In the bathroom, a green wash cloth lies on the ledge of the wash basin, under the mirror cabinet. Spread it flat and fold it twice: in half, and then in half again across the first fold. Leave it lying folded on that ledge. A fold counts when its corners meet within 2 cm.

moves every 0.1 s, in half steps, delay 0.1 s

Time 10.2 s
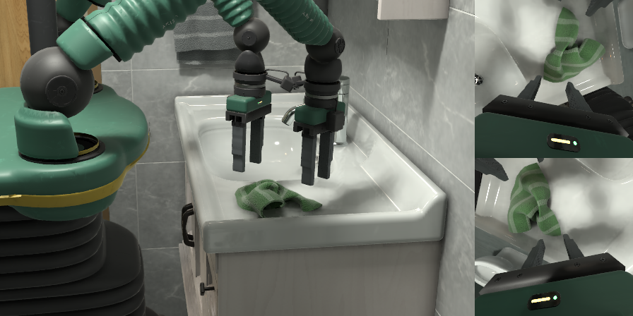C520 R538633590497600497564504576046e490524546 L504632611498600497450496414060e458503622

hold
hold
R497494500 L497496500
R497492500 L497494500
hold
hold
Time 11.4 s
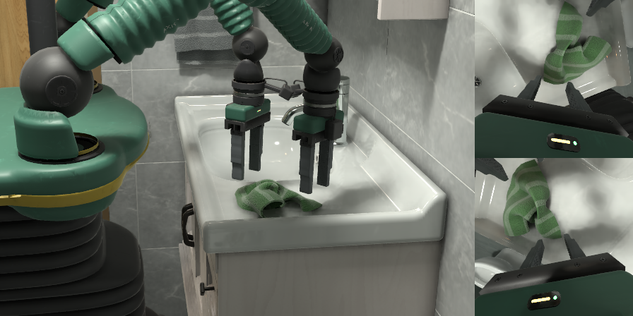C520 R537639591497600497565504576050e492528548 L504640611498600497449497414060e463507622

R496530501 L497530500
R497516500 L497514500
hold
L499498498
hold
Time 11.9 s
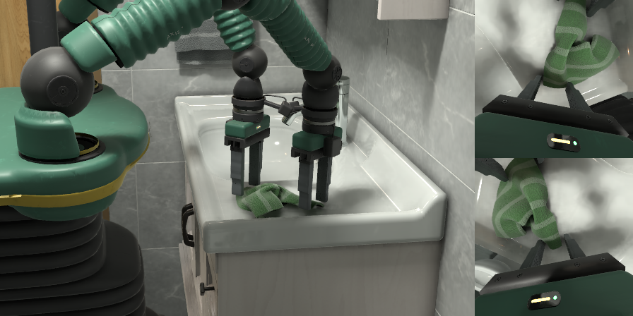C520 R537646591497600497565504576050e493531549 L504646611499600497449497414060e466510621

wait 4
R499500498 L497500500
R499504498 L497504500
R499508498 L499508498
R497508500 L499508498
R499506498 L499506498
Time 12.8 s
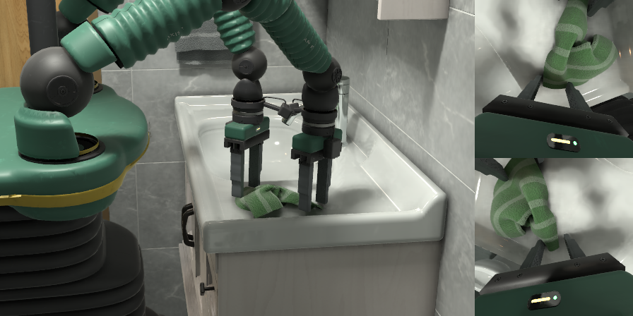C520 R537647591497600497565504576050e494532549 L504647611499600497449497414060e467511621

R499496498 L499496498
hold
hold
hold
hold
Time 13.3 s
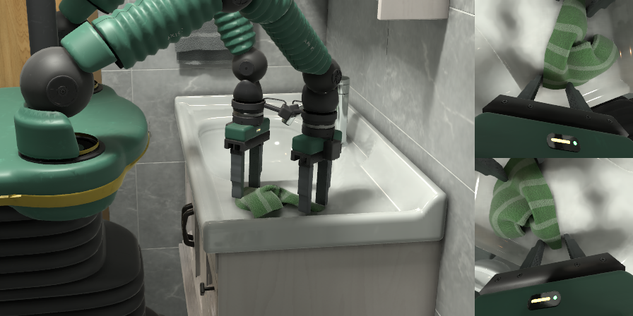C520 R537647591497600497565504576050e494532549 L504647611499600497449497414060e467511621

hold
L498498501
R498502501
R498506501
R499508498
R499496498
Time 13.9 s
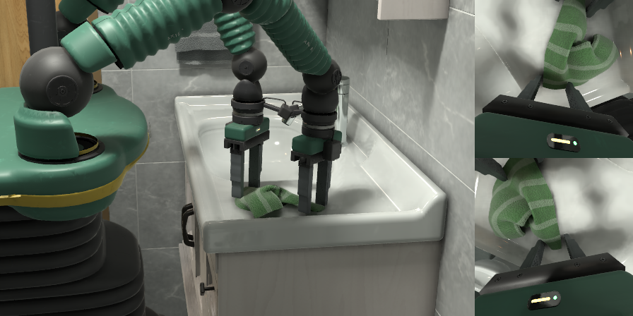C520 R537648591497600497565504576050e494532550 L504647612499600497449497414060e467511621

hold
hold
hold
hold
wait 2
L499502498
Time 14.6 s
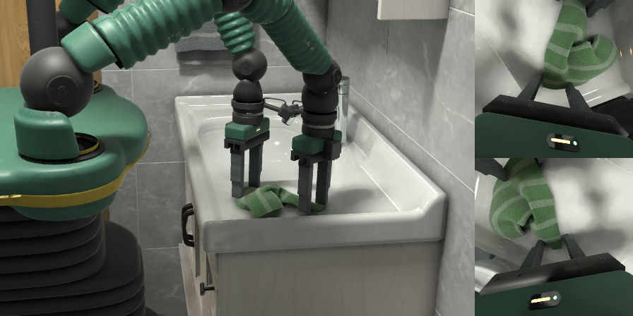C520 R537647591497600497565504576050e494532549 L504647612499600497449497414060e467511621

L499506498
L499508498
L499496498
hold
hold
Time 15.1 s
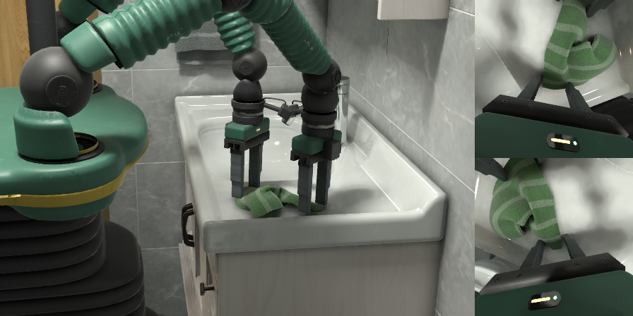C520 R537647591497600497565504576050e494532550 L504647611498600497449497414060e467511622

hold
hold
hold
R495498494500500500488 L495500494500500500490
R492500491500500500475 L492500488500500500490
R491500489 L491500487500500500490
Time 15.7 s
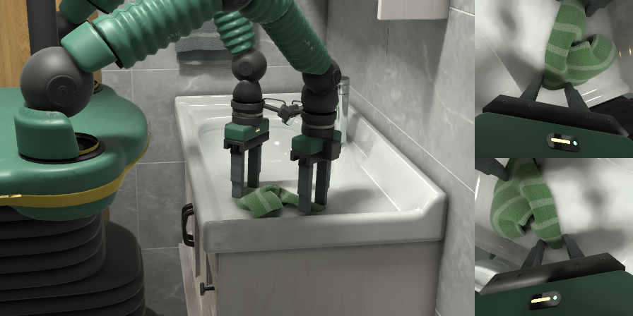C520 R536647591497600497565504576033e494531549 L503647610498600497449496414050e467510621

R491498489500500500490 L490500485500500500490
R490498488500500500490 L490500485502500499490
R491498489500500500490 L490500485502500499490
R491498489500500500492 L490500485500500500490
R491498489500500500492 L490500485500500500490
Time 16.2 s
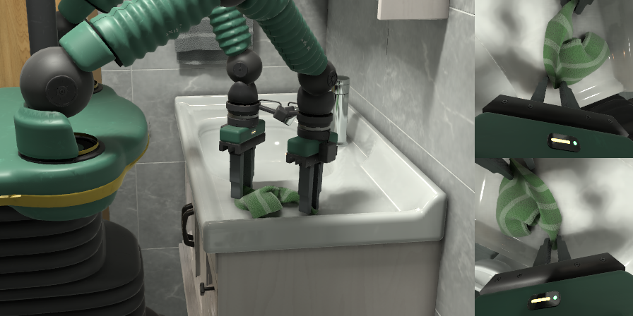C520 R534647588497600497565504576012e493529548 L501647607499600497449497414026e466510618

R492500491500500500494 L494500490500500500490
R496500495 L496498495501500502490
R499496498 L499496498501500502492
R500490500 L499492498500500500495
R500478500 L499478498
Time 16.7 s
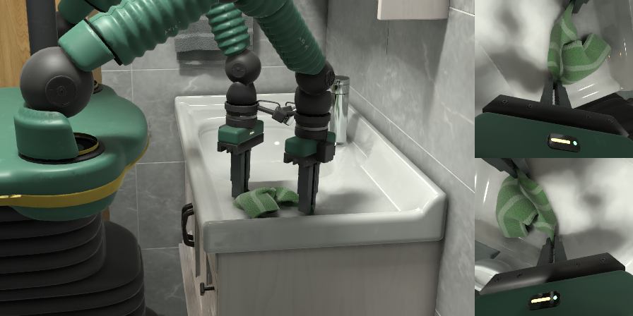C520 R534647587497600497565504576006e492528547 L501646606499600497449497414005e466509617

R499468498500500500490 L497468500
R496474498 L497476500
L497490500
L499498498500500500490
L500498500
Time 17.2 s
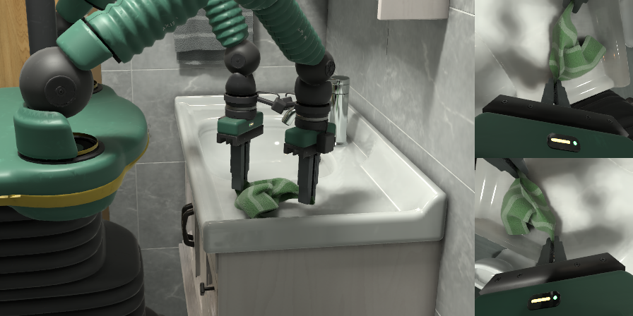C520 R533642587497600497565504576005e491525546 L501642606499600497449497414004e463507618

hold
hold
R493476498 L493478501500502500500
R485456497500504500500 L489456502500506500500
R472438492500514500500 L484438509500518500500
